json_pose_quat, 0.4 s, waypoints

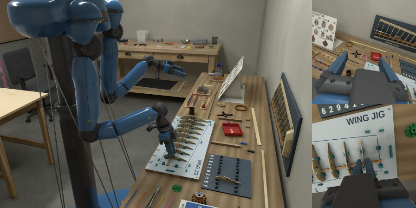R 401 -142 53, 25 -8 -97, -27 -96 1, 14. L 467 330 310, 94 0 -34, 0 -100 0, 94. Base. Camera 403 -1171 752, -7 92 -40, 100 6 -2
{"right": {"position": [0.401, -0.142, 0.053], "rotation": [0.021, 0.982, -0.133, 0.130], "gripper": 0.014}, "left": {"position": [0.467, 0.330, 0.310], "rotation": [0.000, 0.818, -0.001, 0.575], "gripper": 0.094}, "base": [0.000, 0.000, 0.000]}

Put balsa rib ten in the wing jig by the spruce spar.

{"right": {"position": [0.435, -0.165, 0.090], "rotation": [0.016, 0.983, -0.129, 0.130]}}
